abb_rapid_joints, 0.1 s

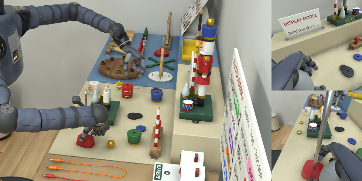R joints 55 57 -65 90 116 -73 -39, 450 -222 42, -44 17 -88, 37 93 0, 55, tips 15 12 124, 23 81 125, 6 82 125, -10 41 66, -21 39 60. L joints 84 54 -89 99 78 -44 51, 606 170 142, -5 -43 -90, -99 10 0, 27, tips 15 -18 124, 15 -76 125, 6 -44 74, -10 -40 66, -21 -39 59. Torso joints 649. Base. Camera 668 -1728 953, -2 90 -42, 100 5 5
T_ROB_R: MoveAbsJ [54.7,57.3,-65.3,90.0,116.5,-72.6,-38.6], vmax, fine, tool0;
T_ROB_R: g_MoveTo 54.9;
T_ROB_R: Set_thumb [15.0,11.7,124.4];
T_ROB_R: Set_index [23.3,81.4,125.3];
T_ROB_R: Set_middle [6.2,81.9,125.0];
T_ROB_R: Set_ring [-10.4,40.6,66.1];
T_ROB_R: Set_little [-21.4,39.4,59.7];
T_ROB_L: MoveAbsJ [84.3,54.3,-89.0,98.8,77.5,-43.7,51.2], vmax, fine, tool0;
T_ROB_L: g_MoveTo 26.9;
T_ROB_L: Set_thumb [15.0,-17.7,124.5];
T_ROB_L: Set_index [15.3,-75.5,125.3];
T_ROB_L: Set_middle [6.4,-43.7,73.9];
T_ROB_L: Set_ring [-9.8,-40.3,66.0];
T_ROB_L: Set_little [-21.4,-38.6,59.2];
Set_torso [648.9];
Set_base [0.0,0.0,0.0];

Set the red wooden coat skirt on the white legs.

T_ROB_R: MoveAbsJ [54.5,57.0,-67.3,89.0,116.7,-70.9,-40.3], vmax, fine, tool0;
T_ROB_R: g_MoveTo 46.7;
T_ROB_R: Set_thumb [15.0,16.2,124.4];
T_ROB_R: Set_index [23.3,76.4,125.3];
T_ROB_R: Set_middle [6.2,76.9,125.0];
T_ROB_R: Set_ring [-10.5,40.6,66.2];
T_ROB_R: Set_little [-20.9,39.7,59.7];
T_ROB_L: MoveAbsJ [84.4,54.3,-88.9,98.9,77.6,-43.8,51.2], vmax, fine, tool0;
T_ROB_L: g_MoveTo 27.2;
T_ROB_L: Set_thumb [15.1,-18.5,124.5];
T_ROB_L: Set_index [15.3,-74.7,125.2];
T_ROB_L: Set_middle [6.4,-43.7,73.2];
T_ROB_L: Set_ring [-9.8,-40.3,66.1];
T_ROB_L: Set_little [-20.8,-38.7,59.0];
